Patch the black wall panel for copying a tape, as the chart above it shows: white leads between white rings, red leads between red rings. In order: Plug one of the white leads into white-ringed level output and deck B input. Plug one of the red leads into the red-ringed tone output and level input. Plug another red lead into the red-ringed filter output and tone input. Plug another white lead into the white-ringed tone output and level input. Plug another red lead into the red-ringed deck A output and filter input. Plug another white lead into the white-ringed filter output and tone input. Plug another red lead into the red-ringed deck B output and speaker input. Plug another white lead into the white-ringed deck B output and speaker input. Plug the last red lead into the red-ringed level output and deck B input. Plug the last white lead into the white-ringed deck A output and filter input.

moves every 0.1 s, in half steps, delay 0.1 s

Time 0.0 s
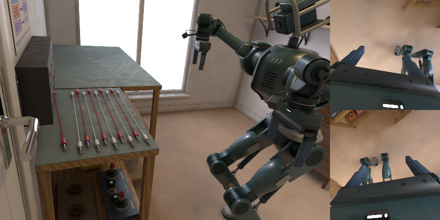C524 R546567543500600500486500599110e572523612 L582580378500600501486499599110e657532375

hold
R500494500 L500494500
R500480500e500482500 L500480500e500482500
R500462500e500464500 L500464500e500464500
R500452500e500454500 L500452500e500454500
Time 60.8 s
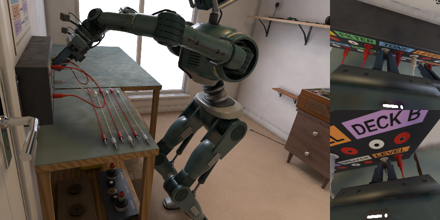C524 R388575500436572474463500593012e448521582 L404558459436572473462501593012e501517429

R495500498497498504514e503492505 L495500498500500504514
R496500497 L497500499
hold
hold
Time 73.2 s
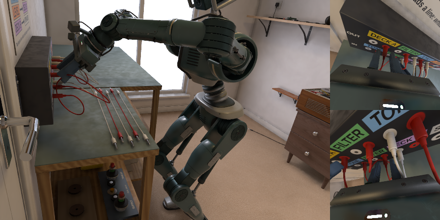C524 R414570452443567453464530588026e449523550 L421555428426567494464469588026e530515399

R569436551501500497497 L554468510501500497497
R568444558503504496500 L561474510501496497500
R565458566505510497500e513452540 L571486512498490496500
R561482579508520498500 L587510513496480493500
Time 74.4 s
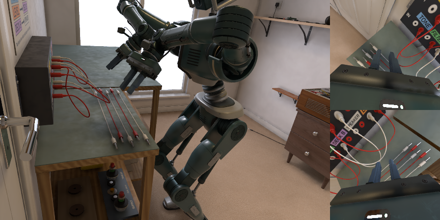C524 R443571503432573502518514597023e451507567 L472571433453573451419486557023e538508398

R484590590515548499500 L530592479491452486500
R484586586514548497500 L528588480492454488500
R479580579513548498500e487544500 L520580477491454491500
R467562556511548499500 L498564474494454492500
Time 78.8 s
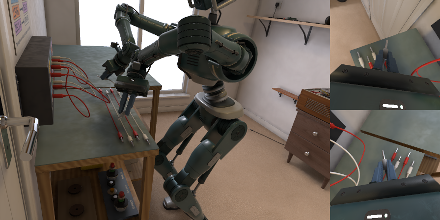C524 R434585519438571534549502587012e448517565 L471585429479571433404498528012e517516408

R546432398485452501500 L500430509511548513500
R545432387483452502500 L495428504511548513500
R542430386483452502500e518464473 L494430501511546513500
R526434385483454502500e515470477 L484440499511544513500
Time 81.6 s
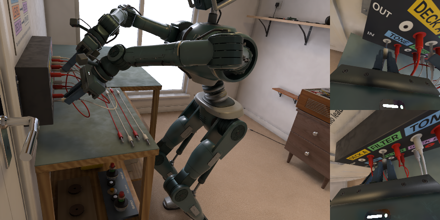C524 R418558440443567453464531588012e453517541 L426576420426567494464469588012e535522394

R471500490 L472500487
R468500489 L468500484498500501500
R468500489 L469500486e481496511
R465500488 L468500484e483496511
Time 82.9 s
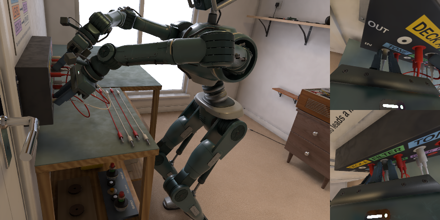C524 R411557438443568453465531588021e454519538 L420576417426567494464469588025e531522396

hold
hold
R501500502 L502498499
R507494505 L514490502
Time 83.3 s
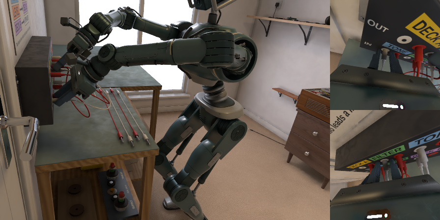C524 R412558438443567453464531588026e454519538 L421576418426567494464469588026e531522396

R516488510 L529478504
R528476517 L553460508499502498500
R537468526502500499500 L572444511
R544464532 L587434513
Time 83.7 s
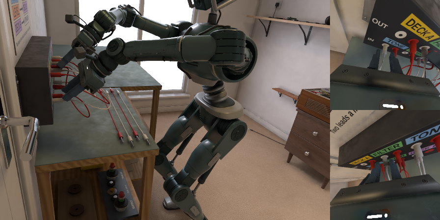C524 R416554441443567453464531588026e453517540 L428570419426567494465469588026e536520394

R546466535501500497494 L591434513501500497497e581474483
R549476545503504496500 L587446515500496496500
R550490562505512497500 L582462518497490495500
R553512586508520498500 L575486521496480493500
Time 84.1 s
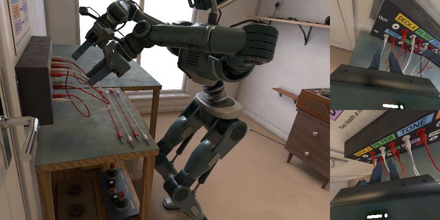C524 R426548449443569455466530589020e453511547 L447557421427568492463470588023e552515391

R553532605509528500500 L570506524496472493500
R555544618511532499500e501476544 L565520528494466492500
R553550623513536498500 L562526527493464490500
R549554628512538497500 L559532525493462490500
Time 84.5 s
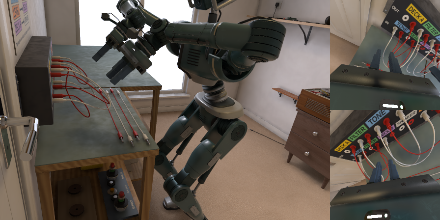C524 R438555471436571471484525596020e453506557 L461558427434571475444476579023e556513391

R538558628514540497500 L553538523493462490500
R517562627514542497500 L543550519490458489500e425472532
R495570627514546497500 L531560514489456487500e407478543
R480576628516548497500 L522570509489452487500e395494549
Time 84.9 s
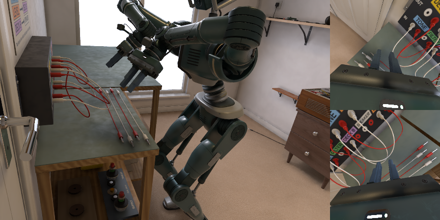C524 R444566497432573496512517598020e452505564 L472567431449573454422484561023e544508395

R471578628517550498500 L518576509492450488500e394512552
R469576624517550498500 L518576509492450488500
R469574620516550497500 L516574510492452488500
R470564599514550497500 L507566505493452490500
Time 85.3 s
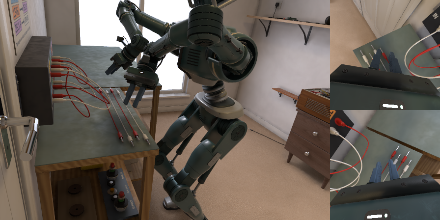C524 R438582523437573528546506589020e449512572 L475583433475572436405495531023e523510406

R469554573511550499500e491530509 L497556499494452492500
R469542537506552499500 L487542491497450495500
R468534511502552499500 L477532485499452498500
R471528494500548500500 L472526483500454500500
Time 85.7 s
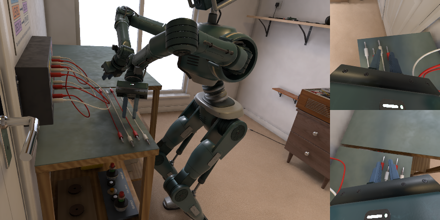C524 R432593536453571553575500566020e447520574 L474593432503571429400500496023e510519414

R472524493500544500500 L472524485500458500500
R479516494500534500500 L480518490501466502500
R487510495500524500500 L486512494501478502500
R494504496 L494504496500490500500
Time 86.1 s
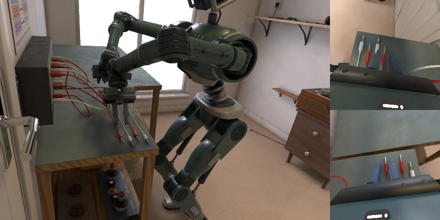C524 R427597535470571564591500542020e446526568 L469598429522571433405500468023e505525418

hold
R500500500498500501500
hold
R500500500500500500500
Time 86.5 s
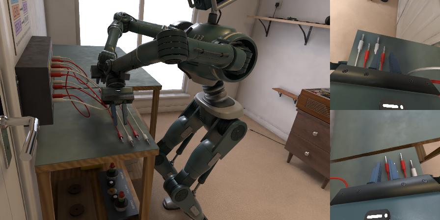C524 R426597535472571565592500539020e446527566 L469598429524570433406500466023e505526418

R500502500 L500502500
R499512498 L498512501
R499526498500502500500 L498524501500498500500
R499536498500504500500 L498534501500496500500
R502540499500504500500 L499538498501494502500
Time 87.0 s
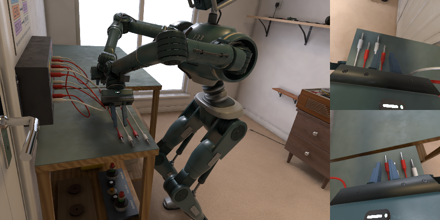C524 R426600535473571565592500539020e445528566 L469601429525571433406500466023e504528419

R502536499500504500500 L500536500
R500528500 L500530500500498500500
R500522500 L500524500
R500516500 L500516500
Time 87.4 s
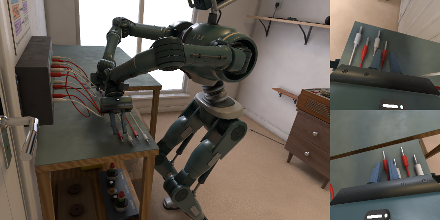C524 R426607535475571566593500536020e445533564 L468608429526571434407500463023e503533420

R500510500 L500508500
hold
hold
R500504500500500500480 L500504500500500500477
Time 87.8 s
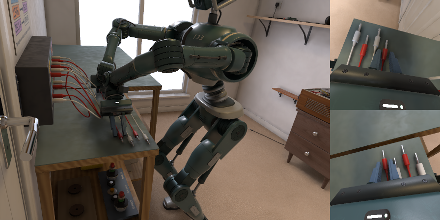C524 R426609535474570566593500536021e445534563 L468610429526571434407500463023e502534420

hold
hold
hold
hold
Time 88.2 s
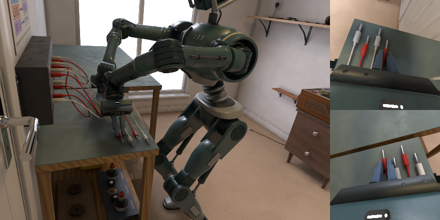C524 R427609535474570567593500536013e445534563 L469610429526571434407500463013e502534420

hold
R497496499 L499496498
R497486499 L499486498500502500500
R497472499500492500500 L499472498500508500500
R498462501500482500500 L499464498500516500500
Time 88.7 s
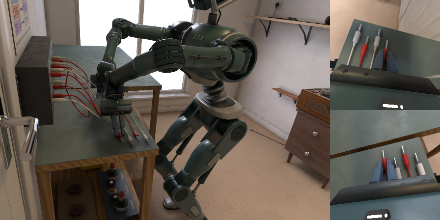C524 R426608534474570566593500536013e445533563 L468609429526571434407500463012e503533420

R497460499500468500500 L496460502500530500500
R499460494500456500500 L495460504500540500500
R505454488500450500500 L499454512500548500500
R511446486500448500500 L501446520500550500500
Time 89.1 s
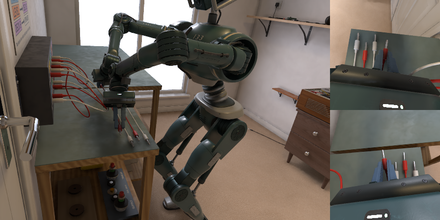C524 R426600534461571559583500555013e446527568 L468601429512571431402500482012e505526417

R515440481500448500500 L498440532500552500500
R517436481498448501500 L495436545501552502500
R514434487494450501500 L484434563503550505500
R510432493491450500500 L471432583506548508500
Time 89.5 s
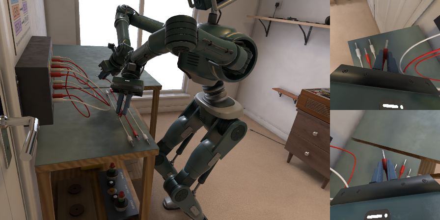C524 R429588530442571540557501582013e448517575 L467589436486571431402499519012e510516415

R504432498487452502500e533462591 L460430602507548510500e495454531
R498430501486452503500 L453430614510548511500e493456537
R496430502483454502500 L450430620511548513500
R488432499483454502500 L442434619513548514500
